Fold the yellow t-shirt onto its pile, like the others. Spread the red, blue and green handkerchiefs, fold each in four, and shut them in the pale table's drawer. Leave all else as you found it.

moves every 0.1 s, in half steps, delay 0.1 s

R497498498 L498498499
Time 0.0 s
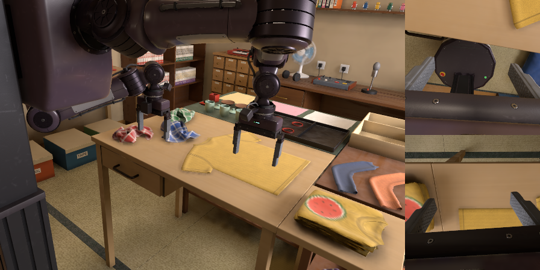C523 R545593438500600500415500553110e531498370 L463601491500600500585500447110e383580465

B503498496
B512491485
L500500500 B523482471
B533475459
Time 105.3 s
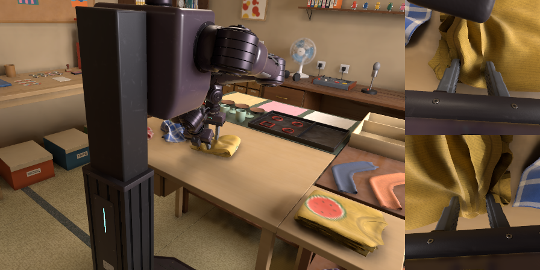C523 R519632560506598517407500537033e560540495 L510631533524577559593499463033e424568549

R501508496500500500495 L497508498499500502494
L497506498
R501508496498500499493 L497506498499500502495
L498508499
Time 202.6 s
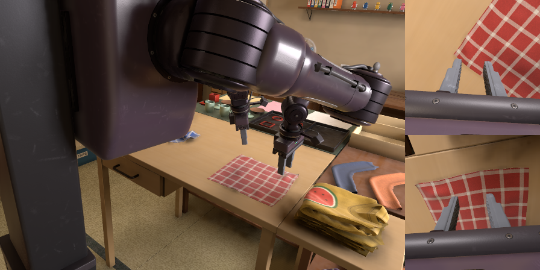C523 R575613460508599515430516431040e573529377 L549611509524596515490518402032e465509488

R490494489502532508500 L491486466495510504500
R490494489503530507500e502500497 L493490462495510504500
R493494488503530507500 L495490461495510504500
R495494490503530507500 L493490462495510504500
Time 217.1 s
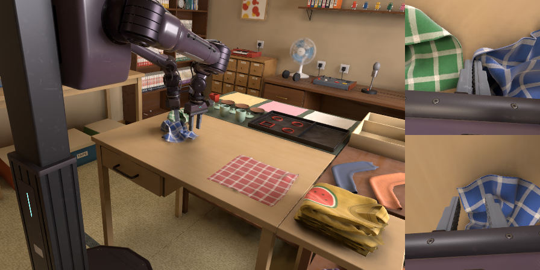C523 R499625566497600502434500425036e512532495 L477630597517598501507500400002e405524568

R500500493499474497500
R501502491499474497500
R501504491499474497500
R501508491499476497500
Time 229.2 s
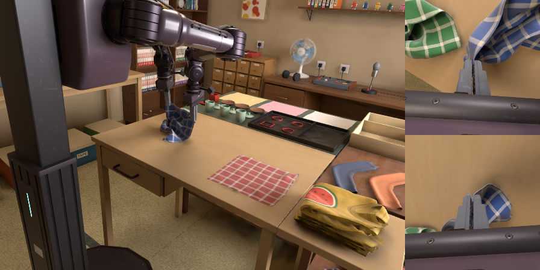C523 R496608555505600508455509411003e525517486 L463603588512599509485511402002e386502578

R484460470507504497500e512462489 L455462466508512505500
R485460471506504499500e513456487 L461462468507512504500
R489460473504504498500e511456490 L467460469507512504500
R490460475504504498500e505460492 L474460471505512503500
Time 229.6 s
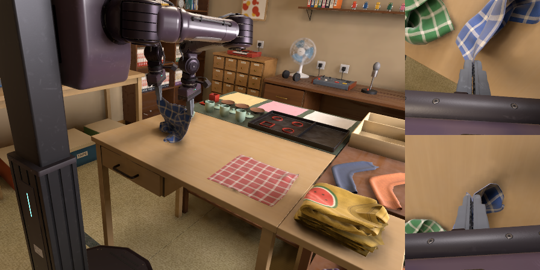C523 R493600549508599512452514413003e528507483 L454595581510598514477516404002e379495578

R490460475504504498500e503456492 L478458471504512501500
R490462475504502498500e506468487 L476460470504512501500
R492462476504502498500e502468489 L478458471503510502500
R494462477504504498500e503462488 L482460472503510502500
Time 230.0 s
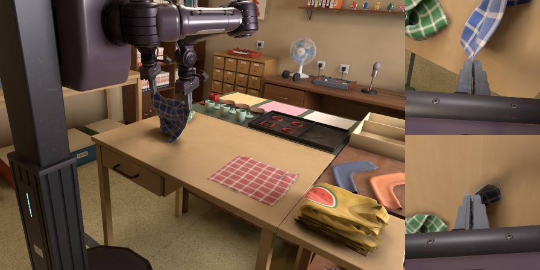C523 R491591544510598515451518415003e529498480 L449586575511598517468520407002e374489578

R492466476e503472488 L480464472504512501500
R493468478503502499500e499466490 L483462475503510499500
R493470478504502498500e498462489 L485464476503510499500
R494470480504502498500e499470487 L485466479504508501500e491472492
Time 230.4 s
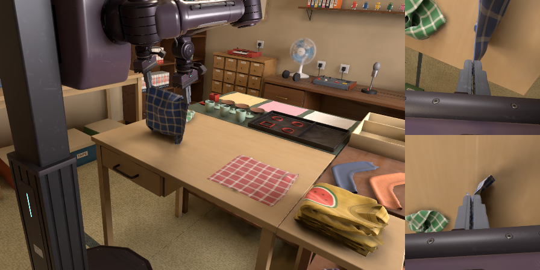C523 R490584539511598518449521417003e530490477 L445577570512597519461522411002e370485577

R496472481503502499500e498472489 L485468479503508502500e493464488
R496474483503502499500e497470491 L487470480502508501500e493470488
R495478485503502499500e495476492 L489474483502506501500
R497488491501502498500 L492486490502504501500
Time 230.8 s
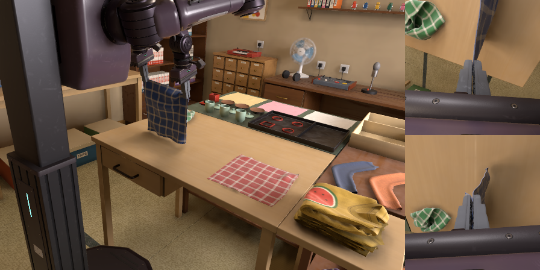C523 R489578535513597520448523418003e529484474 L442571565513597520455524414002e368478574

hold
hold
hold
R499498497 L499498497
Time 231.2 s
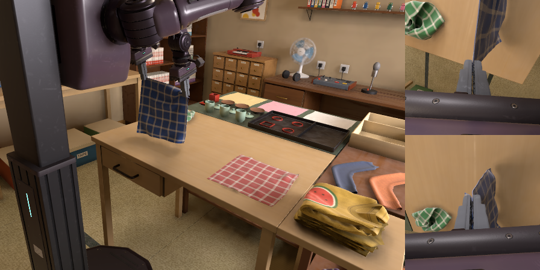C523 R489577535513597520448524418003e529484474 L442570565513597521454524415002e368478574

hold
L499498494
hold
hold
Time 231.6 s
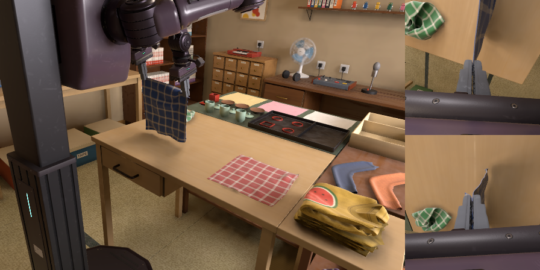C523 R489577535513597520448524418003e529484474 L442570565513597521454524415002e368478574

hold
hold
L499498497
hold
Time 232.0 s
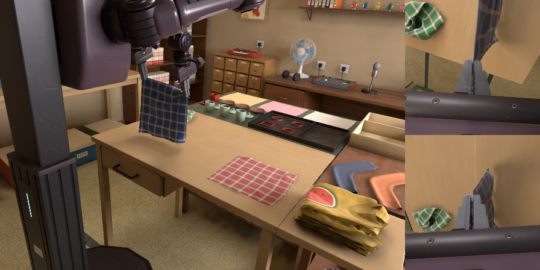C523 R489577535513597520448524418003e529484474 L442570565513597521454524415002e368478574

hold
hold
hold
hold
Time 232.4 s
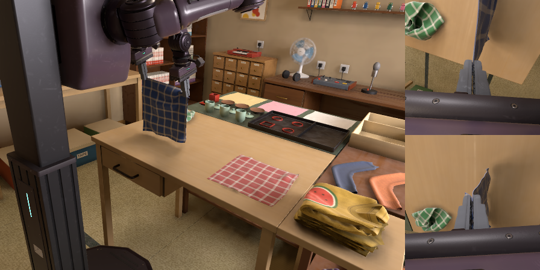C523 R489577535513597520448524418003e529484474 L442570565513597521454524415002e368478574

hold
B497498500
B489493499
B479487497
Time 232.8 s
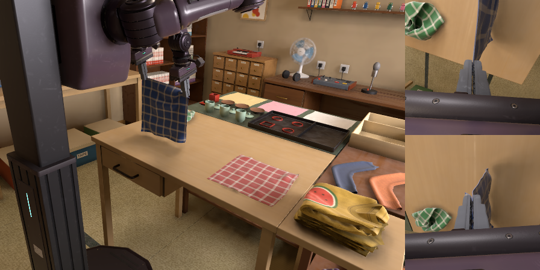C523 R489577534513597520448524418003e529484471 L442570564513597520454524414002e368478572

B469481495
B460475494
B453471494
B449469494
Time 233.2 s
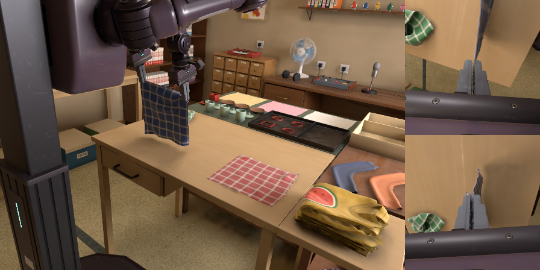C523 R490577515514597520446524419003e529483449 L443570545513597520453524415002e370477553

B447468493
B447467493
B449469493
B454472494
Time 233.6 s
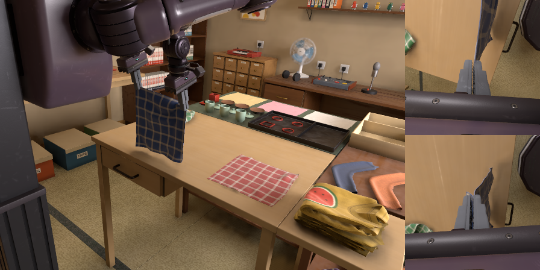C523 R490577485514597519445524420003e528484419 L444569517513597520451524416002e371478526

B461475495
B469480496
B478487497
B488493498
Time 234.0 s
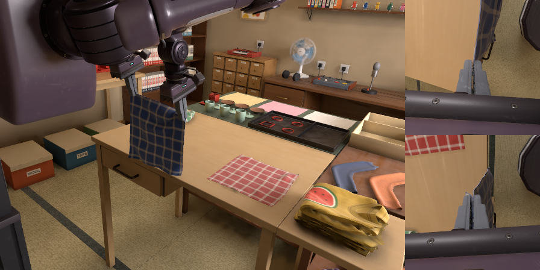C523 R491577464514597520443524421003e527484401 L445569496514597520450525417002e372478510

hold
hold
hold
hold
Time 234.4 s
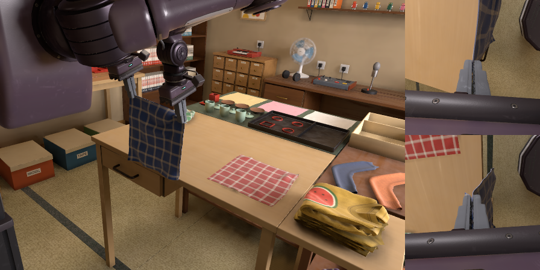C523 R490577463514597519443524421003e527484400 L445570496514597520450524417002e372478509

hold
hold
hold
hold
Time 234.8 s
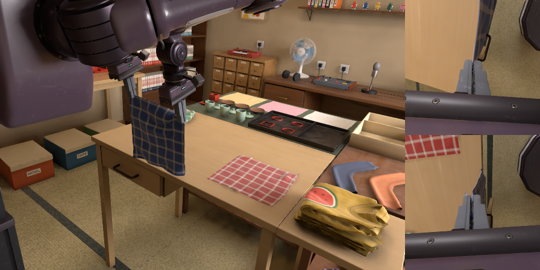C523 R490577462514597519443524421003e527484399 L445569495514597520450524417002e372478509

hold
hold
hold
hold
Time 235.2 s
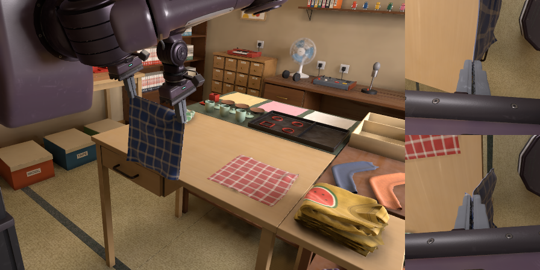C523 R490577463514597519443524421003e527484400 L445570495514597520450524417002e372478509

hold
hold
hold
hold
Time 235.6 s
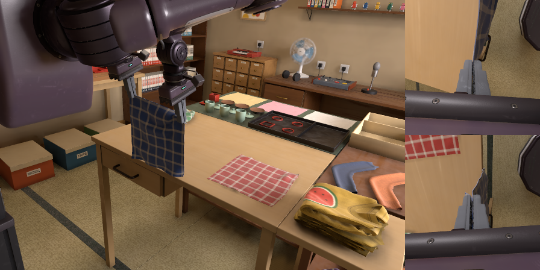C523 R490577463514597519443524421003e527484400 L445570495514597520450524417002e372478509

hold
hold
hold
R499512497 L498514499
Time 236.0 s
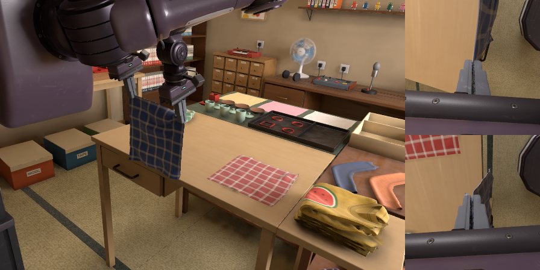C523 R490577463514597519443524421003e527484400 L445570495514597520450524417002e372478509

R499526497 L498530499500502500500
R501534498 L499540497
R502536497 L500542500500502500500
R501538496 L500542500500504500500
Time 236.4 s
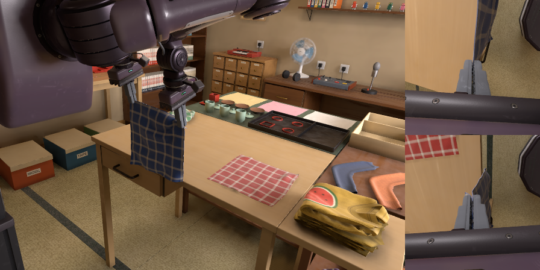C523 R491583463514597519443524421003e528488401 L445577495514597520449524418002e374482510

R502540497 L499544497
R502542497 L498546499502502501500
R501542498502498501500 L502546504e522520503
R503544502 L510546511499502502500
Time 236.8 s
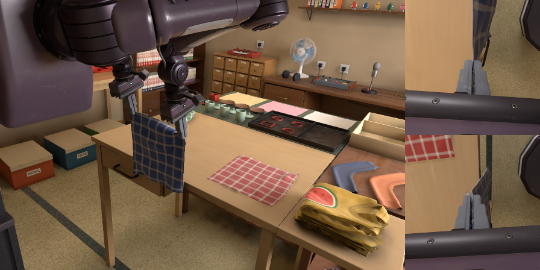C523 R491592462514597519443524421003e528493402 L445587496513597520447524419002e378487511

R509544508e496522517 L516546520497502501500
R512544518e493522522 L520544528497500501500
R515544524e493526522 L523544534497500501500
R517540525 L524540537497500501500
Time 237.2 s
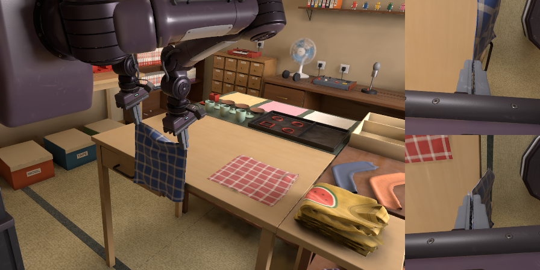C523 R494603465514597519444524421003e528498406 L449598501512598518446521418002e382493512

R520536528 L525536535497500501500
R520534528 L524536532499502502500
R520532528 L524534532499502502500
R520530528 L523532534497500501500
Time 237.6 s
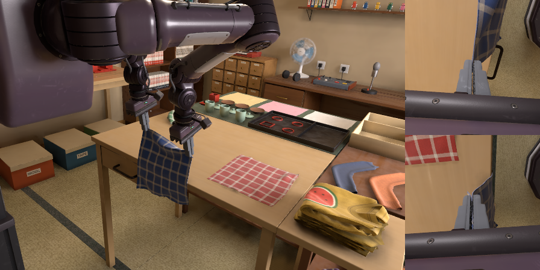C523 R498611472514597520444524421003e526503409 L455606509511598516445519419002e387499512

R519526529 L521530533496500502500
R519524529 L521526533
R520522528 L523524531499502502500
R519518526e486510522 L522520529499502502500
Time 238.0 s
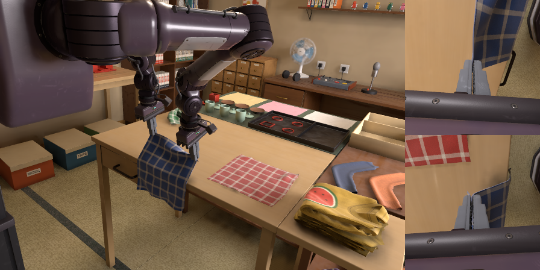C523 R503618479514597519444524421003e524507413 L461613517509599513445516418002e393504510

R519514526 L520518528499500502500
R517512525 L519516526497500501500
R516512520 L515514521
R507504512 L508506513
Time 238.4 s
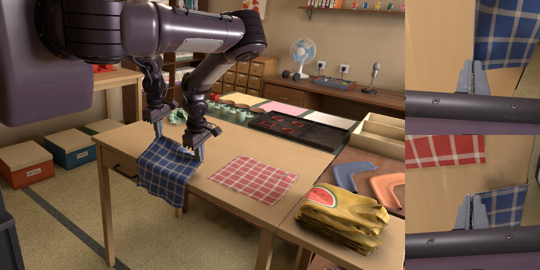C523 R508622485514597520444524421003e522509416 L465618523508599511444514418002e398507508

hold
hold
R499498497
hold
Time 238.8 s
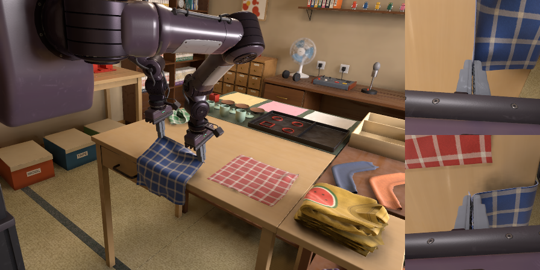C523 R508622486514597520444524421003e522509416 L466618524509599511444514418002e398508508

hold
L498500499
R498500499 L497500501
hold
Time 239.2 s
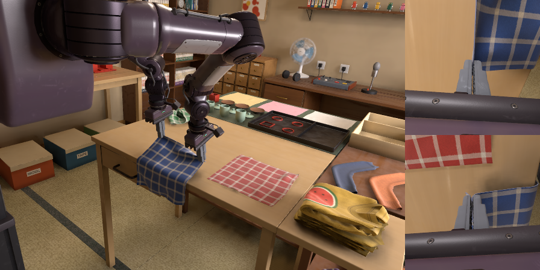C523 R508622486514597520444524421003e522510417 L466618525508599511444514418002e398508508

hold
hold
hold
B504500500
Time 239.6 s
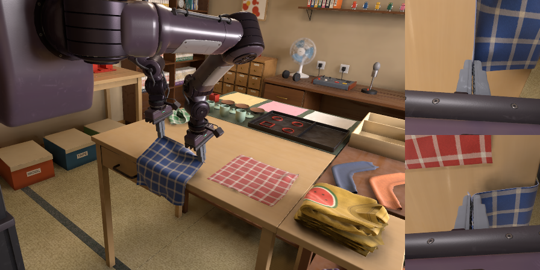C523 R508622486514597520444524421003e522510417 L466619525508599511444514418002e398508508

B511500500
B520500500
B528500500
B534500500
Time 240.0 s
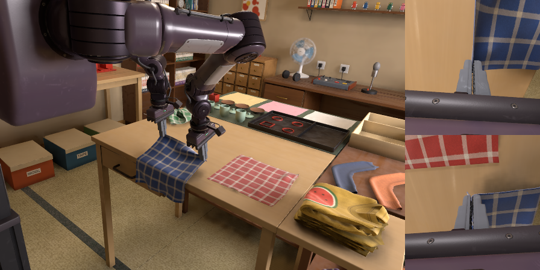C523 R512622491514597520444524421003e526510423 L469618529509599512444515418002e403508515

B538500500
B540500500
R498496496 B541500499
B539500499
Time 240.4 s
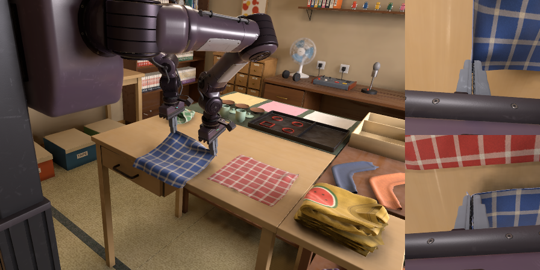C523 R522622505514597520444524421003e537510437 L480619544508599511444514418002e413508529

B535500500
B531500500
B524500500
B516500500
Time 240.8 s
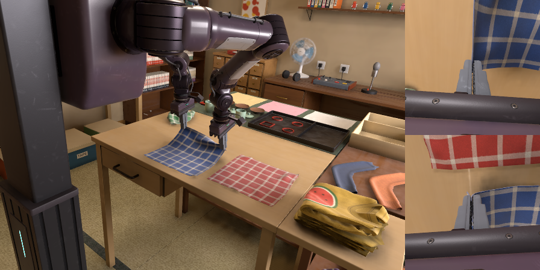C523 R531622517514597520444524421003e545509448 L489619556508599511444514418002e421508540

B508500500
hold
hold
hold
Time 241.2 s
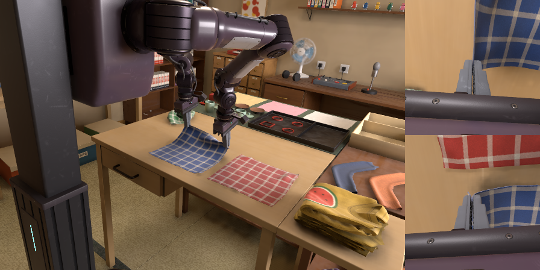C523 R533622519514597520444524421003e546509450 L490618558509599512444514418002e422508542

hold
hold
hold
hold
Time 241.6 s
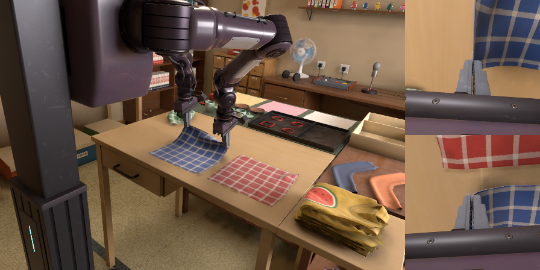C523 R533622519514597520444524421003e546510450 L491619558508599511444514418002e423508542

hold
hold
R500502500501500498500 L499504502496500502500
R502506504504500498500 L501512506495500504500
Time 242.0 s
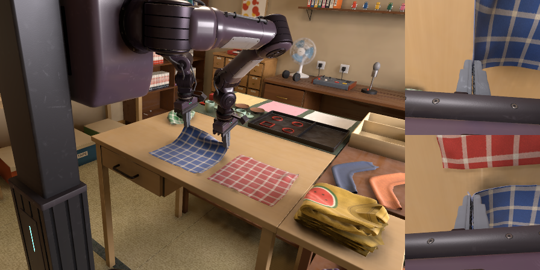C523 R533622519514597520444524421003e546510450 L490619558508599511444514418002e423508542

R503508507504500498500 L503516507494500506500
R504508505504500498500 L505516508491500506500
R502510504505500496500 L503518507490500508500
R502512504506500494500 L501520506490500508500
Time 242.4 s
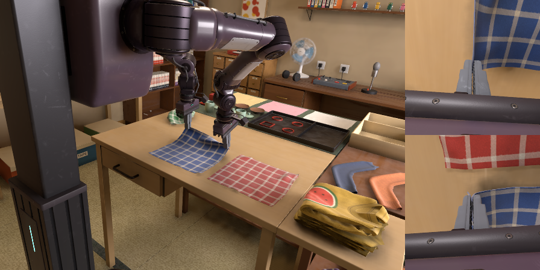C523 R534624521516596523444527422003e546511450 L492623560504600505444506418002e429513538

R501512506505500496500 L499520504491500506500
R501512506505500496500 L499520504491500506500
R502514504 L498522503490500508500
R503514502504500498500 L497520501491500506500e546554451
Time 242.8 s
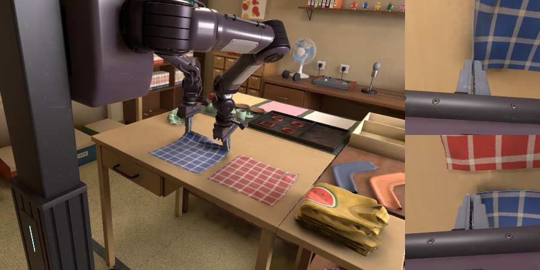C523 R534628522518595526445532423003e545514451 L492628562498600497444496417002e437520532

R502510504504500498500 L497520498492500505500e545554448
R501508503501500498514 L495516497494500506514e544546443
R500504500e497516501 L499502497e530532458
R500500500499500502523e497512501 L499496497500500500522e514516478
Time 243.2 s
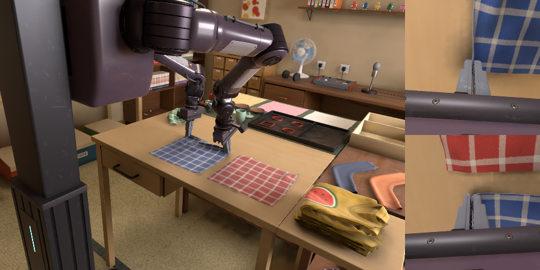C523 R535630523520594527446533423003e544516451 L493632563494599492444489418002e445528523

R502498501495500504500 L496496499e508512484
R501498503492500505517 L497496501e508512484
R501500506492500505500 L497498501e508514484
R501500506494500506500 L497498501
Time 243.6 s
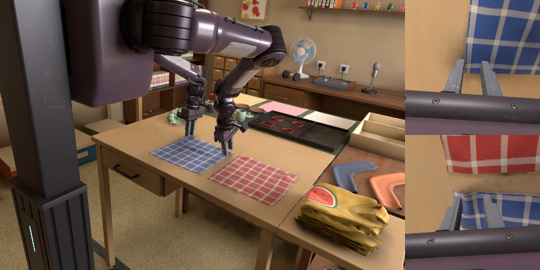C523 R536631524517596523445529422031e543517453 L493632563494599491444489418024e446530520

R502498504494500506500 L498496499
R502498501492500505500 L496494499e497492508
R499498502 Le495492508
hold
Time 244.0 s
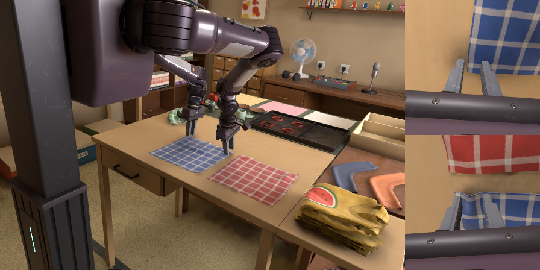C523 R537631525513597518444522420031e542517454 L494632564494599491444489418024e446529521

hold
hold
hold
hold
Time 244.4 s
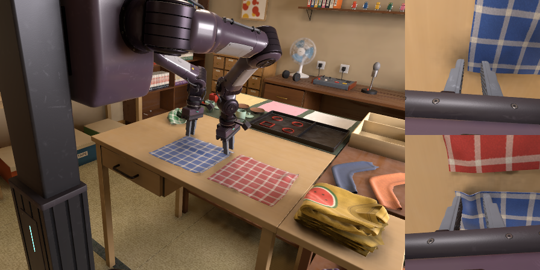C523 R536631525513597518444522420031e541517455 L494632564494599491444489418024e446529521

hold
L492496495
L492494495
L492494495
hold
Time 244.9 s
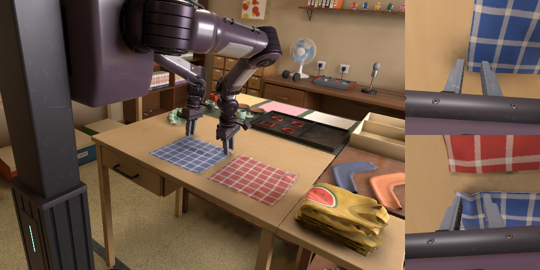C523 R536631525513597518444522420031e541517455 L494632564494599491444489418024e446528521

hold
R499488497 L492488497502500497506
R501476498 L492476497505500496500
R502470501 L494466498505500496500
